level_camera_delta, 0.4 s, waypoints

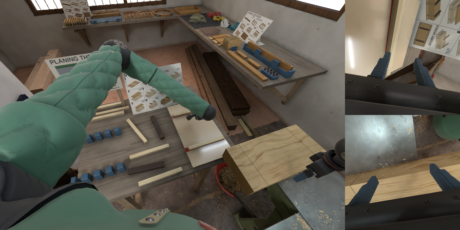R 564 615 202, 0 100 0, -94 0 -33, 110. L 132 691 651, -24 64 73, -20 -77 61, 50. Base. Head 16 49. Camera 1579, 0 76 65, 100 1 0

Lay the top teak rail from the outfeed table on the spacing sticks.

R500500499500500500500 L507497498498501501500 B500500500 E499499
